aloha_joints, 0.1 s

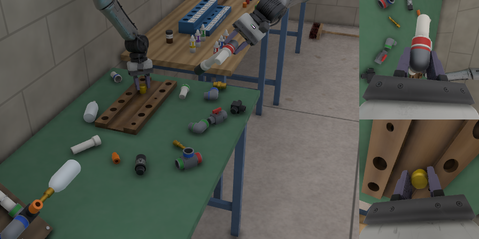R joints -5 56 -89 87 -33 -37 125, 44 -396 864, 26 -3 -97, -12 -99 0, 33. L joints 40 0 -70 73 68 -43 18, 444 -223 1152, -1 -81 -59, -53 -49 69, 34. Torso joints 702. Base. Camera 1594 -946 1730, -77 35 -53, 43 90 -3
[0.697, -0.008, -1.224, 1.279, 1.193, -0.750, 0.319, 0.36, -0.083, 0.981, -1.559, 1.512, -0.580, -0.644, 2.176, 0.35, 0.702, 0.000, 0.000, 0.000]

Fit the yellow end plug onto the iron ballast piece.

[0.694, -0.006, -1.216, 1.285, 1.217, -0.756, 0.317, 0.00, -0.087, 1.023, -1.559, 1.585, -0.562, -0.672, 2.152, 0.00, 0.703, 0.000, 0.000, 0.000]
